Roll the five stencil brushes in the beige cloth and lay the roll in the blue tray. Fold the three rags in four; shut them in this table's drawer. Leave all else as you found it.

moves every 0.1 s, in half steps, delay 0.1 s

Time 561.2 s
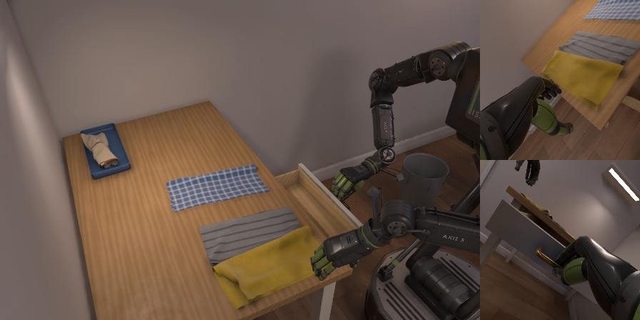C537 R581741504447579469433438459005t516537624i519557626m504557625r488555622l473552610e630672590 L552706406500599510600500500070t515496624i521411625m504411625r487410622l472410609e649656377

R517498504
R517498504
R519498503
R519498503
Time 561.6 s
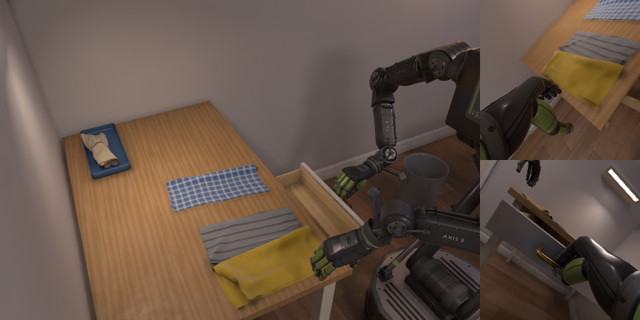C537 R583741505447579469433438459005t516537624i519557626m504557625r488555622l473552610e631672591 L552706406500600510600500500070t515496624i521411625m504411625r487410622l472410609e649656377

R517498504
R517498504
R517498504
R517498504
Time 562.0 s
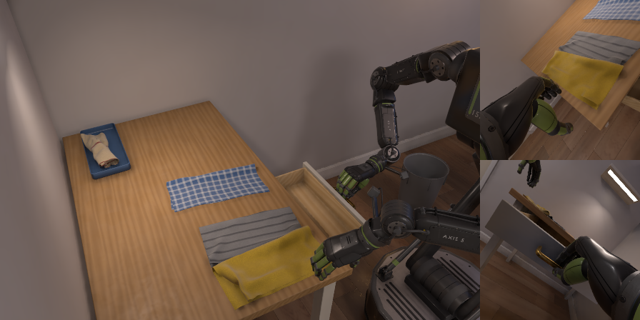C537 R586741506447579469433438459005t516537624i519557626m505557625r488555622l473552610e631671591 L552706406500599510600500500070t515496624i521411625m504411625r487410622l472410609e649656377

R519498503
R519498503
R517498504
R517498504
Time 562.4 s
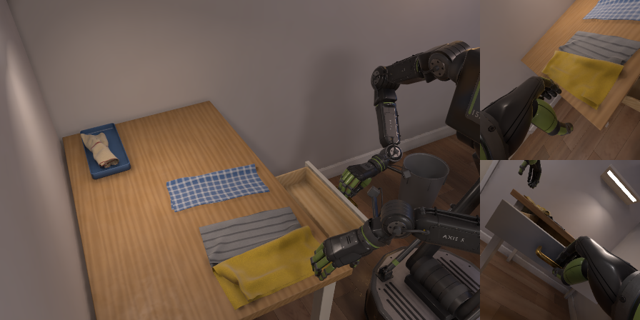C537 R588741507447579469433438459005t516537624i519557626m505557625r488555622l473552610e632671592 L552706406500600510600500500070t515496624i521411625m504411625r487410622l472410609e649656377

R519498503
R519498503
R517498504
R517498504
